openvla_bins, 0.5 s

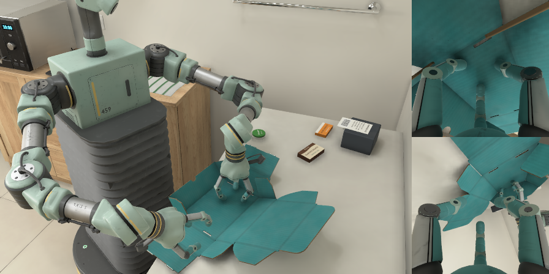R -23 241 947, 60 27 75, 2 -95 32, 56, tips 0 -36 147, 31 18 146, -31 18 146. L 93 184 1202, 2 83 56, 76 35 -55, 56, tips 0 36 147, 31 -18 147, -31 -18 147. Base. Camera 848, -3 -83 -56

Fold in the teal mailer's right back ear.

156 164 157 137 136 120 99 128 128 128 128 128 128 128 128 128 128 128 128 128 128 128 106 128 128 128 128 128 128 128 128 128 128 128 128
